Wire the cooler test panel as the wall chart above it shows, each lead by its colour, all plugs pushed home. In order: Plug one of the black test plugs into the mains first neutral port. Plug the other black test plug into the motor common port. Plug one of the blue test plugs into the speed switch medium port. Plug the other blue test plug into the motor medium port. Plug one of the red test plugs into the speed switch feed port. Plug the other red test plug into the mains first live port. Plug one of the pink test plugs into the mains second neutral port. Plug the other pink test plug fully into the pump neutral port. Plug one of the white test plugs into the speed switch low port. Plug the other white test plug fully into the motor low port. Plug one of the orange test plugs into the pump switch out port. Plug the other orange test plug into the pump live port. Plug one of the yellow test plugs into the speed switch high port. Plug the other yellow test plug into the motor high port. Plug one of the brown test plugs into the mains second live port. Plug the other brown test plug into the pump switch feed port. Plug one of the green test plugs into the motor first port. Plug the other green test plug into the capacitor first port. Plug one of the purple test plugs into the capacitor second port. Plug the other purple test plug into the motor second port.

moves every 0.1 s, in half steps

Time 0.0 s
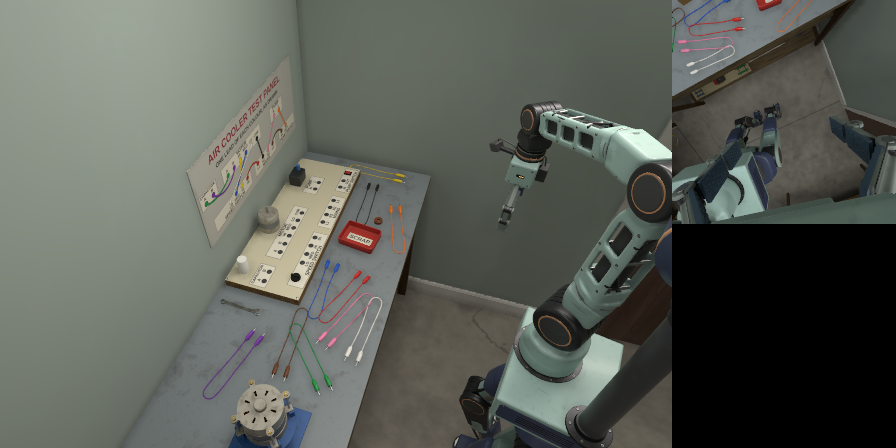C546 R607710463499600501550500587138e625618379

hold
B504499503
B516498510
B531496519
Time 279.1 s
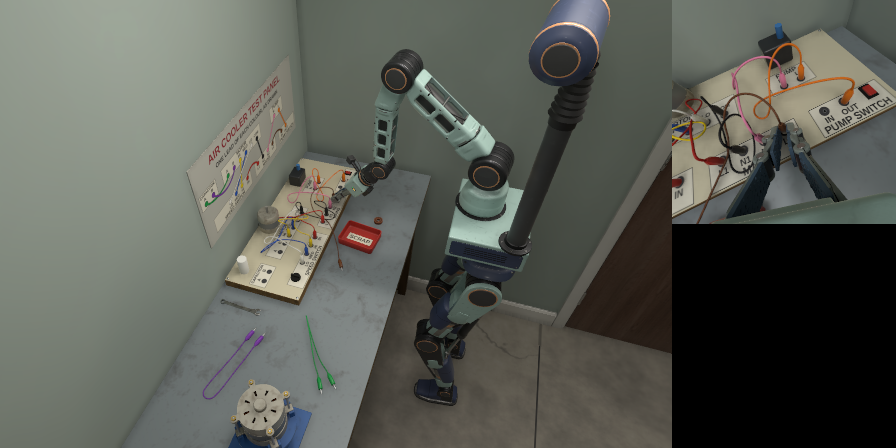C546 R495794570445577533552500586011e540653539

hold
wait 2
R503510499
R500502500
R500496500
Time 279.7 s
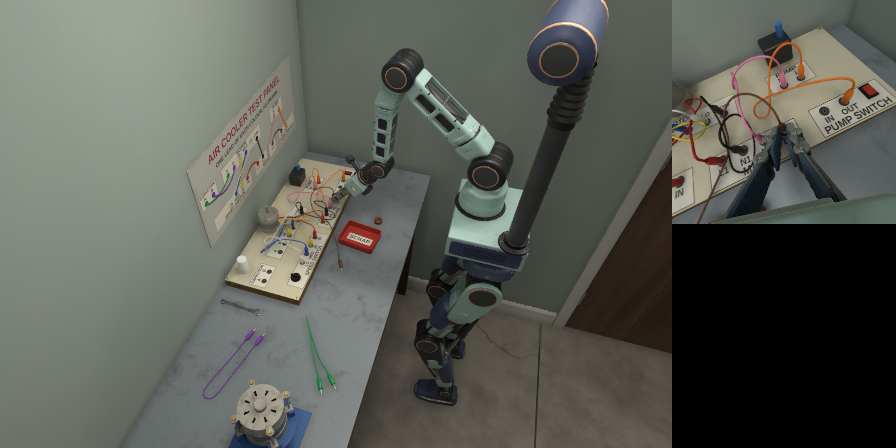C546 R494794570447578532552500586011e541652539

R499494502
hold
hold
R500494500501500503511
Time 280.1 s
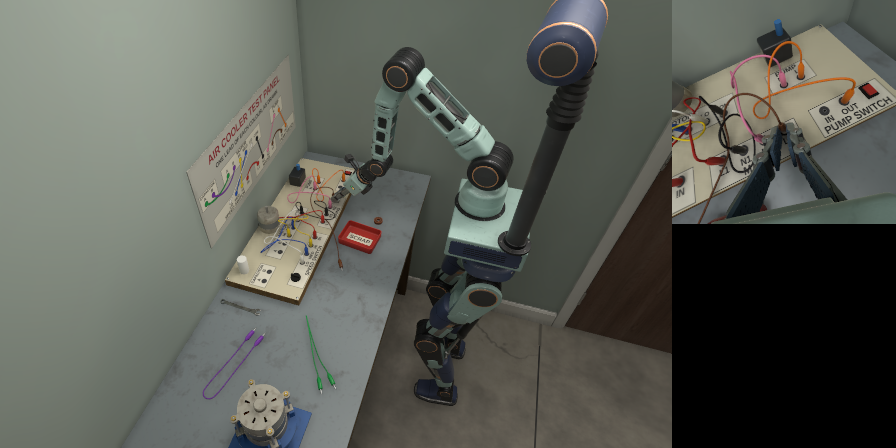C546 R494794570448579532552500586011e542652539

hold
hold
hold
R504488498
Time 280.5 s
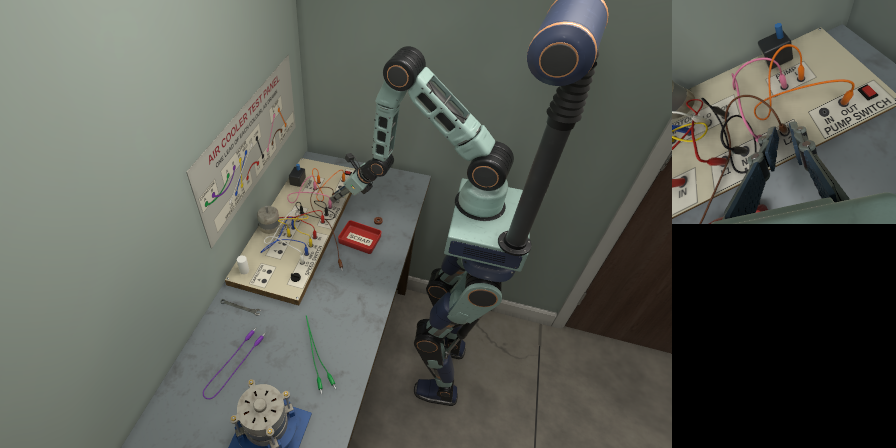C546 R494793570447578532552500586022e542651539

R509466494
R514444493
R517430489
R523426494498504496500
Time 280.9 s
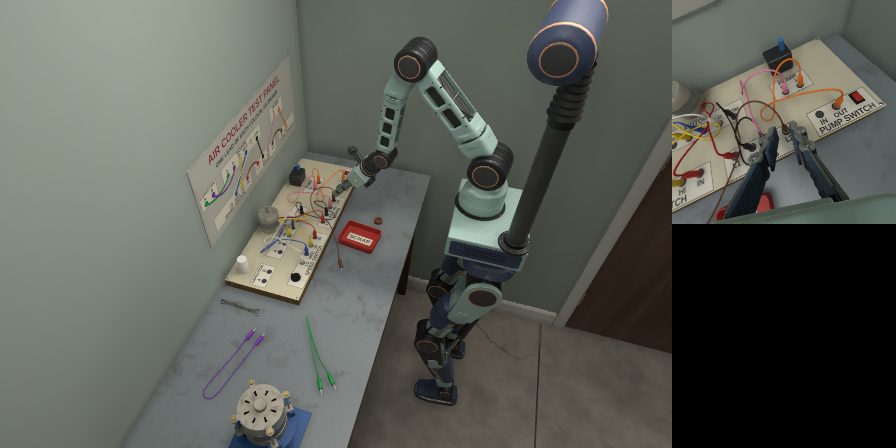C546 R497782569447578532552500586022e550641534

R533428500497510491500
R542442513493518486500
R547464524489524483500
R543480529486528481522
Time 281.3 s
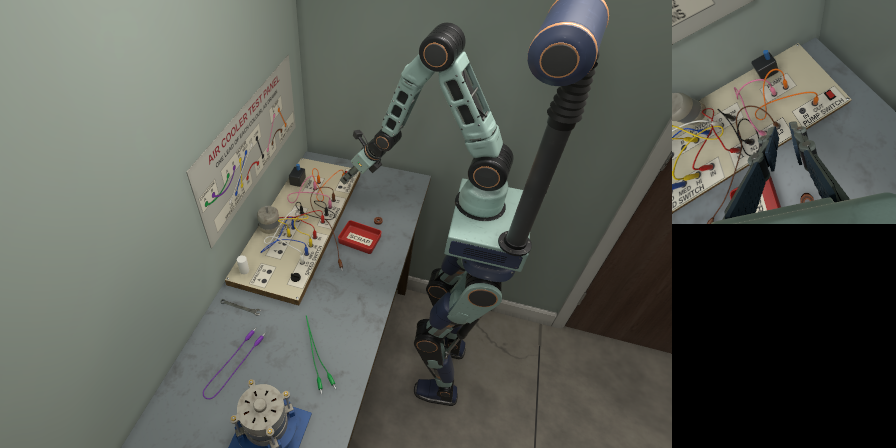C546 R506769571458584533562500579022e563630525

R544484527483530482500
R539486517482528481500
R531490504482526481500
R520498487479524481500
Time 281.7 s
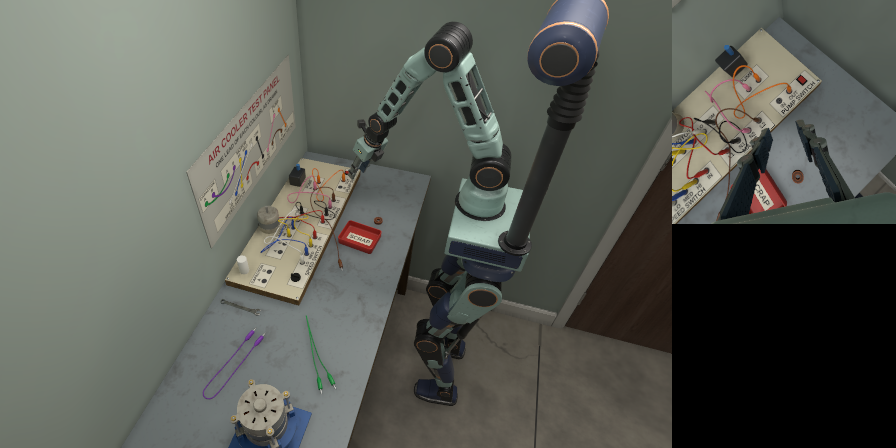C546 R514766574477593528577500564044e564628520

R512504472476522482500
R505508460474520481500
R498512448473518480500
R489514437472518481500
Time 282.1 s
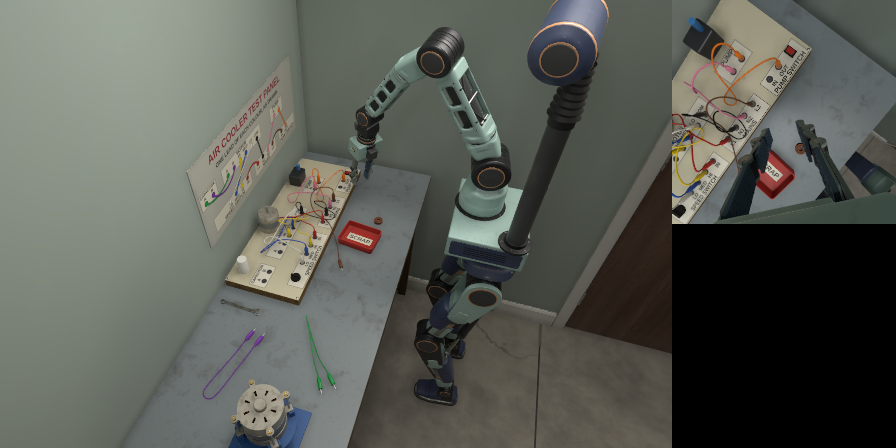C546 R515768566494599511586500552044e559631518

R484516430471516483500
R480520422468514483500
R476522417467512485500
R474524413467512485500
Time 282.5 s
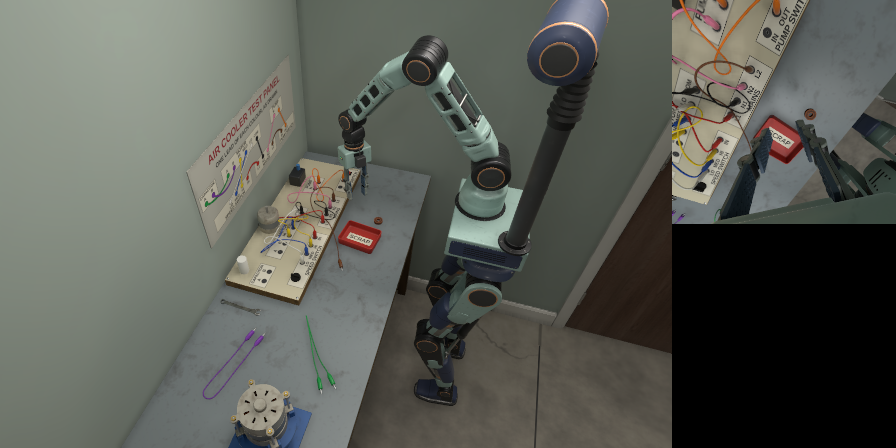C546 R511772549506599488591499542044e551637519

R473522410466512487500
R472522409467514488500
R472522412466514490500
R472522412466512490500
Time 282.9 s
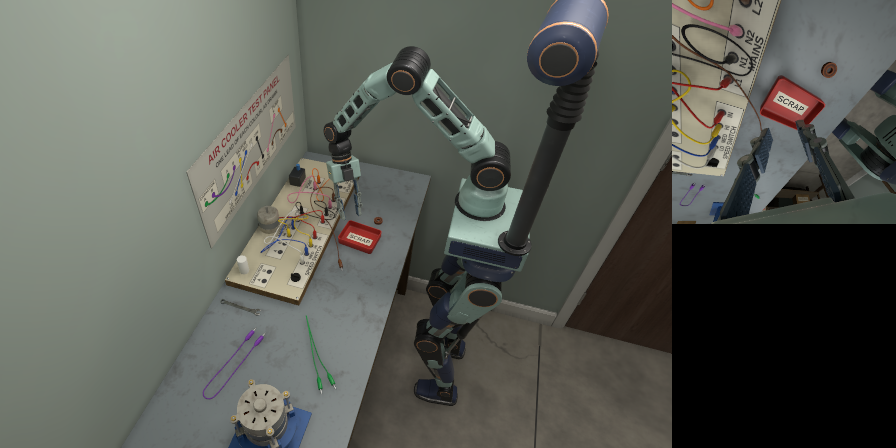C546 R505777529514592463594499533044e542645523

R471522414465512491500
R471524414465512491500
R472526416465512491500
R475534428467512492500
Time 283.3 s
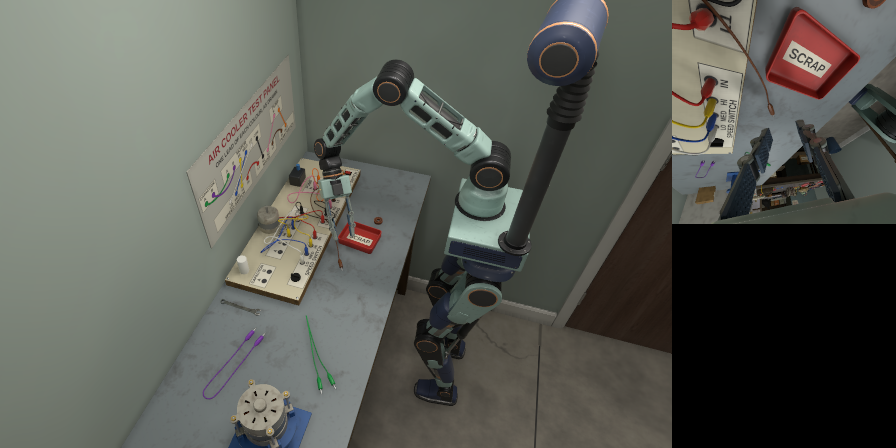C546 R499782510517578440597499526044e533657528

R483548446467514495500
R490554467472512496500
R496550485478508497500
R498534496487506498500
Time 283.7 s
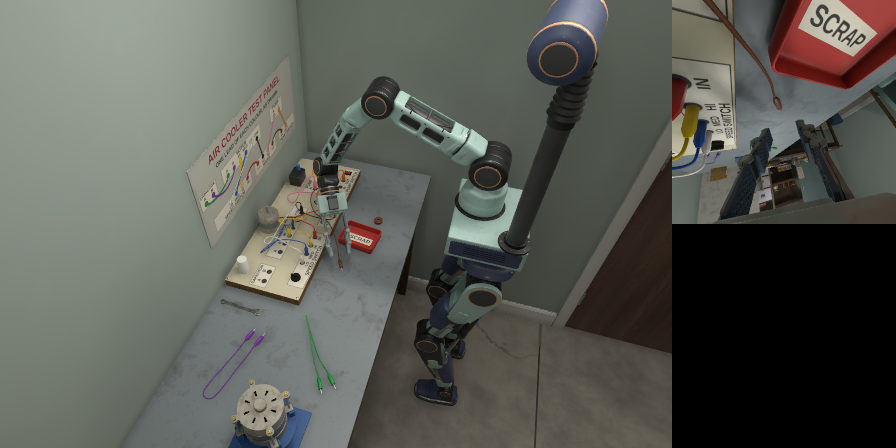C546 R496792502515563424598499519044e527673536

R500516500
hold
hold
R502514504501496503478
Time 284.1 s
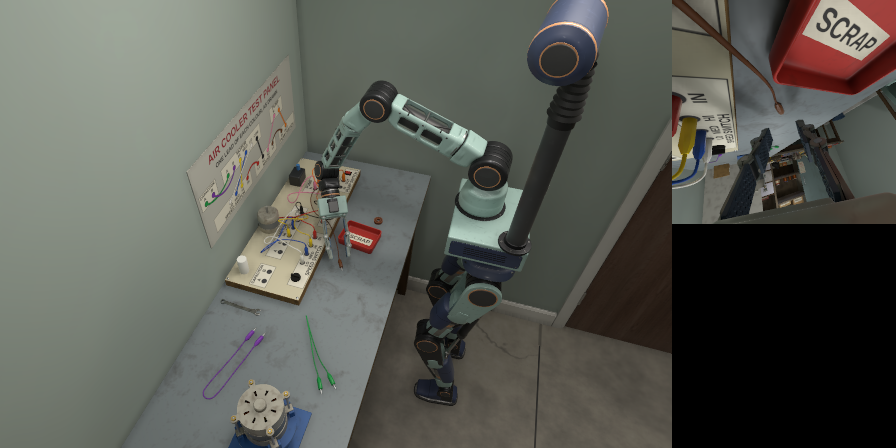C546 R496794502514562422599499517044e527675538

R503528507501494503500
R501534506
R499530504500498500500
R502526501500498500500
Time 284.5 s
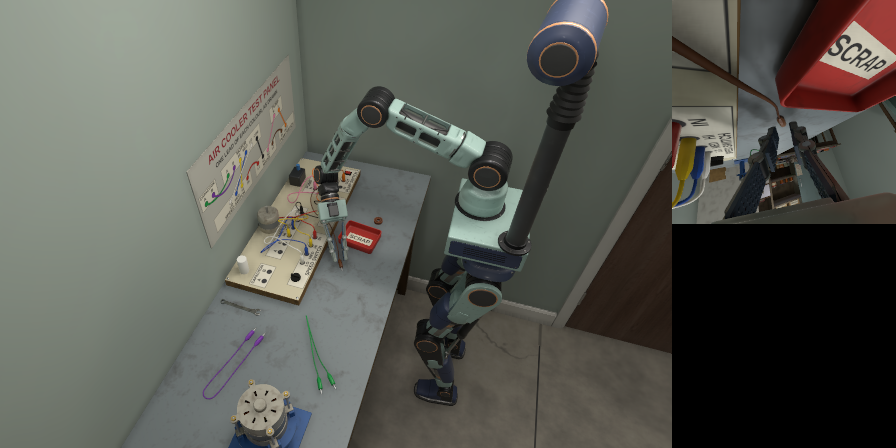C546 R497801503516562423598500520022e525681539

R500520500
R500512500
hold
hold
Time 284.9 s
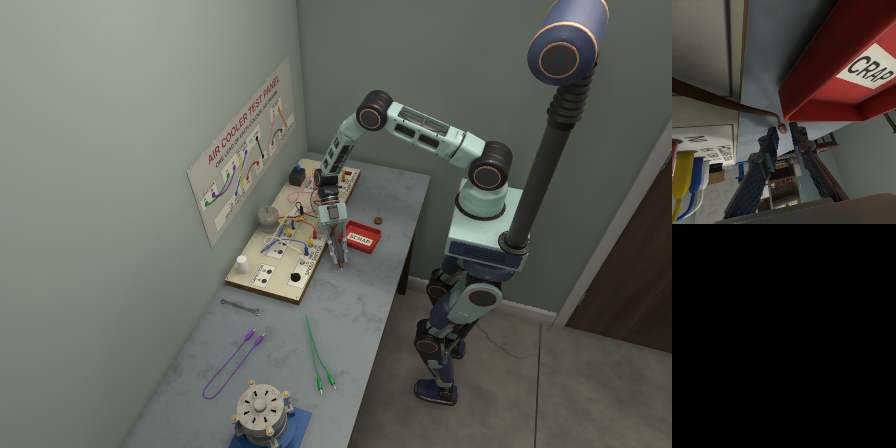C546 R497803503516561423598500521022e524684539

R500502500502500501478
hold
hold
R497502501
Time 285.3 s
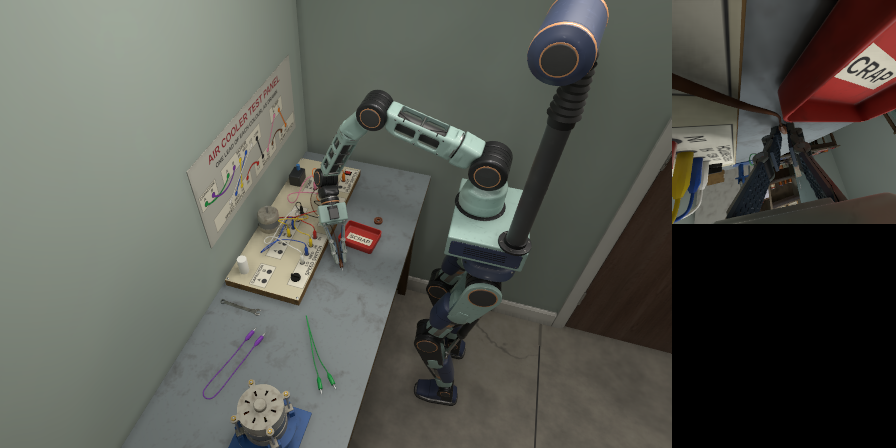C546 R497803503516562423598500521011e524683539

hold
hold
hold
hold
R500476500
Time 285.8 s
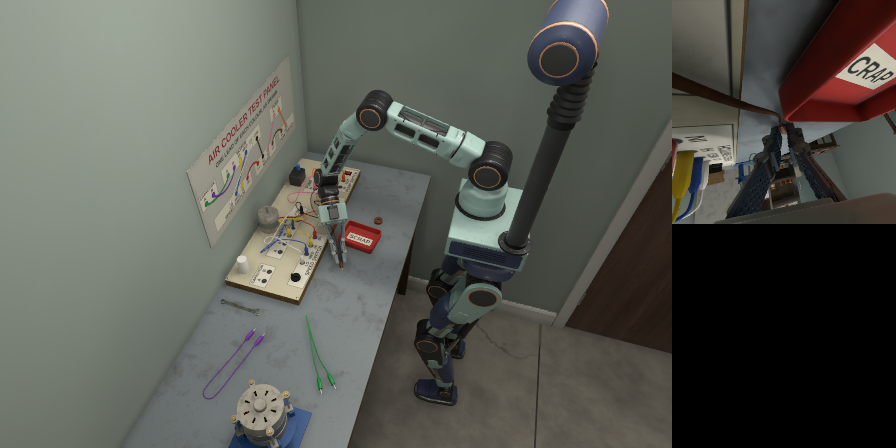C546 R497803503516562423598500521011e524683539

R501450503502500501500
R506426516509496501500e518428476
R512420529515490503500e525416466
R516434544523486505500
